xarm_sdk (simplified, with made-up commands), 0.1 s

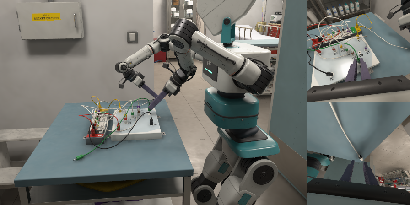R 348 -388 41, -71 -14 -69, 19 -98 0, 35. L 396 -93 75, 64 -20 -74, -30 -96 1, 13. Base. Camera 530 1158 523, -11 -94 -32, -99 12 -2
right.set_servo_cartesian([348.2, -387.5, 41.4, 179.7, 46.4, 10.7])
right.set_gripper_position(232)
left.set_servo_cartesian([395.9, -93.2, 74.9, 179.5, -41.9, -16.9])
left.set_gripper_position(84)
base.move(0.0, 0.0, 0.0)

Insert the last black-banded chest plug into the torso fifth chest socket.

right.set_servo_cartesian([348.2, -388.0, 34.9, 179.7, 46.4, 10.7])
left.set_servo_cartesian([396.4, -93.6, 73.4, 179.3, -42.2, -16.8])
left.set_gripper_position(0)
base.move(-0.1, 0.0, 0.0)
